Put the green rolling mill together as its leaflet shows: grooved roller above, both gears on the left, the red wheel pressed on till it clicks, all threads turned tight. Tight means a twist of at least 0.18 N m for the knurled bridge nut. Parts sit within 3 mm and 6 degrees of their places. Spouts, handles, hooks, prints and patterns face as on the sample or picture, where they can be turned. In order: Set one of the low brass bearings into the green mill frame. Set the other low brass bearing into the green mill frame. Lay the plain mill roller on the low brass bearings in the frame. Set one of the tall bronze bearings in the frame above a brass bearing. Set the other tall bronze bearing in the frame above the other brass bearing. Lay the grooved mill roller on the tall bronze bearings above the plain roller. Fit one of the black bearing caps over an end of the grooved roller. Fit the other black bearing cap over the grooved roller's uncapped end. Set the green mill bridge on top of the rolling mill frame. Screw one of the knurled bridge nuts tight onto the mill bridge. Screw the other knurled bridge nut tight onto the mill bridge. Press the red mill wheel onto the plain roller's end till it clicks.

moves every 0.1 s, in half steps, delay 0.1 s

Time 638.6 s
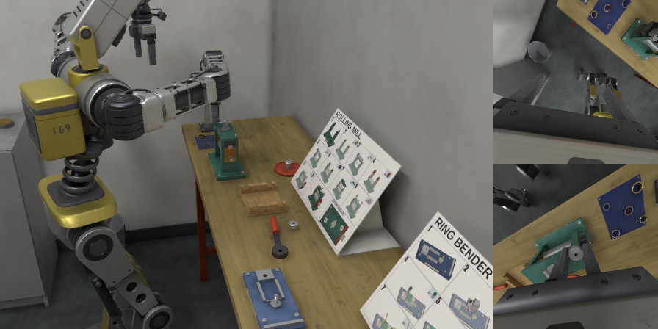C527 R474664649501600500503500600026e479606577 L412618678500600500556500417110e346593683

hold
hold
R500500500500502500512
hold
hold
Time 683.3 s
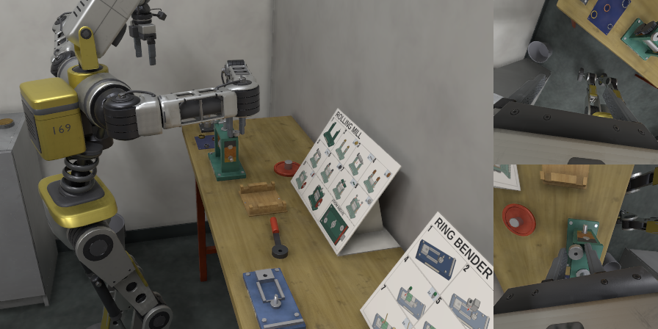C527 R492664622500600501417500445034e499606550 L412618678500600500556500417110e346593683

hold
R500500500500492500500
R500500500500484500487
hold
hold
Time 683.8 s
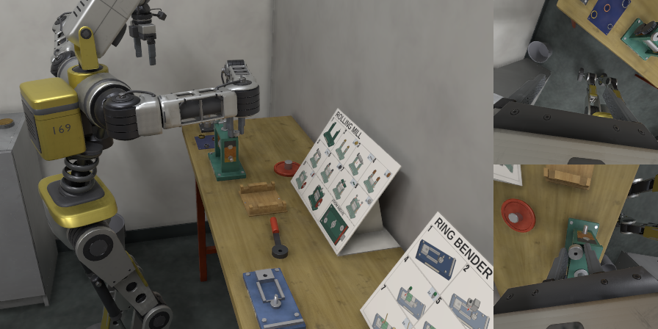C527 R492664622500600501420500439026e499606550 L412618678500600500556500417110e346593683

hold
hold
R500500500500508500493
R500500500500518500504
R500500500500524500500
R500500500500526500500
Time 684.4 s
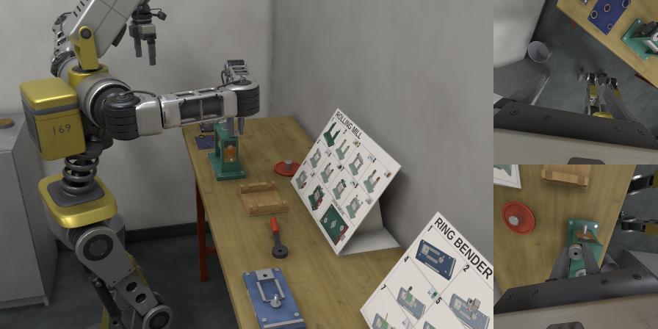C527 R492664622500600501415500447026e499606550 L412618678500600500556500417110e346593683

R500500500500526500500
R500500500500524500500
R500500500500516500500
hold
hold
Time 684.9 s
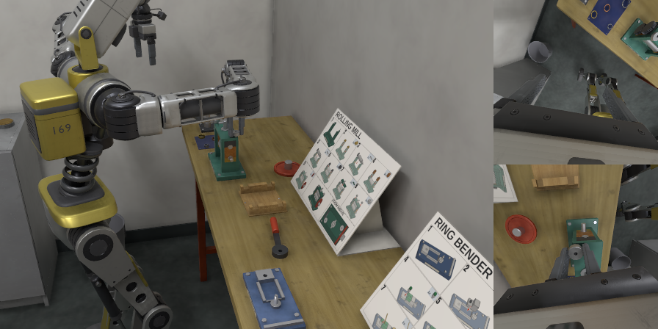C527 R492664622500600501408500461026e499606550 L412618678500600500556500417110e346593683

R500500500500502500512
hold
hold
hold
hold
hold
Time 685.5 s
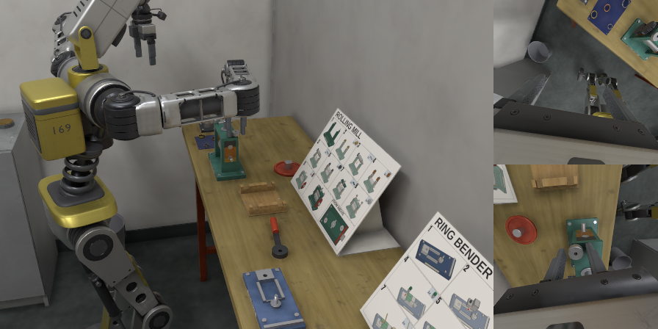C527 R492664622500600501408500461038e499606550 L412618678500600500556500417110e346593683

R502478499500500500511
R504458501500498500500
R511462503499486498500
R518478503501472498500
R520490504501466498500
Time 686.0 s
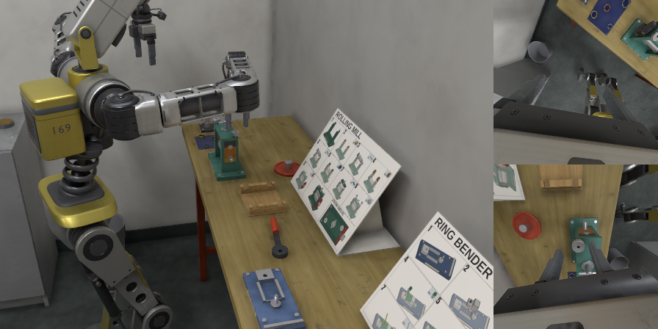C527 R495656622501600501412501452049e499602550 L412618678500600500556500417110e346593683

R520494504501464496500
R518498503501462496500
R518500503503462495500
R518502503503464495500
R516502504501464496500
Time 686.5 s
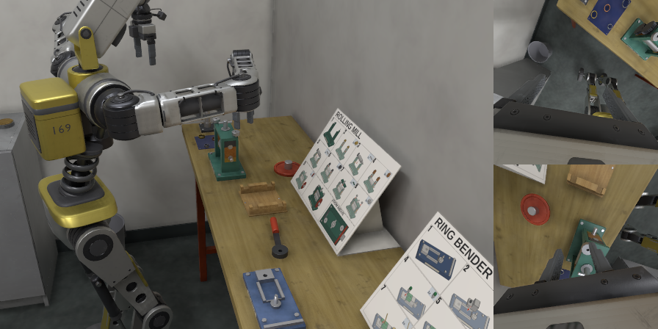C527 R500656623504600504435505424049e499602549 L412618678500600500556500417110e346593683

R516504504500464494500
R514504504500464494500
R515504502501464496500
R515504502499464496500
R513504502498464494500
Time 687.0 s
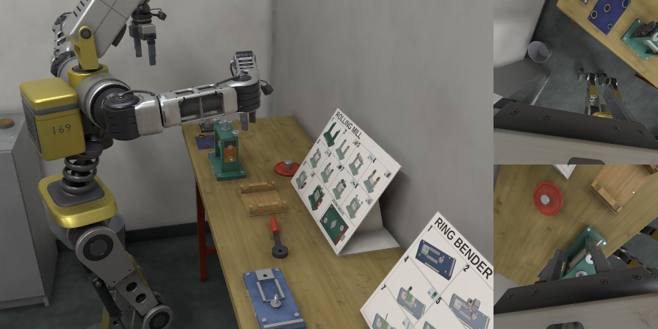C527 R504657624507600505465508407049e499603549 L412618678500600500556500417110e346593683

R512504505500464494500
R514504504500464494500
R513504502498464494500
R513504502498464494500
R511504503498464494500
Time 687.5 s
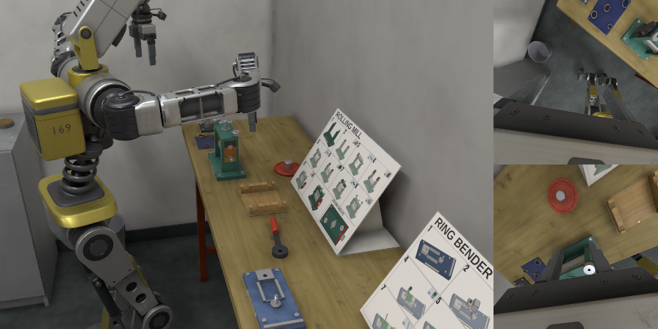C527 R507658625511599508500508400049e499603549 L412618678500600500556500417110e346593683

R513504502498464494500
R513504502498464492500
R511504503498464492500
R511504503498464494500
R511504503498464492500
